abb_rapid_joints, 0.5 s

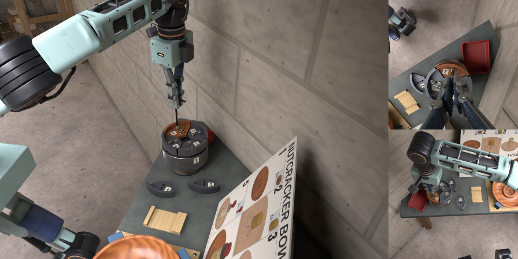R joints 11 56 86 77 -56 94 -91, 498 285 201, 0 1 -100, 39 92 1, 4. Torso joints 243. Base. Camera 670 -415 674, -14 77 -62, 99 16 -1
MoveAbsJ [10.9,56.1,86.1,77.0,-56.0,93.7,-91.0], vmax, fine, tool0;
g_MoveTo 3.6;
Set_torso [243.1];
Set_base [0.0,0.0,0.0];

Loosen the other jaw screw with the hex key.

MoveAbsJ [9.5,49.0,76.0,77.4,-47.3,87.9,-29.9], vmax, fine, tool0;
g_MoveTo 0.0;
Set_base [0.0,0.2,0.0];
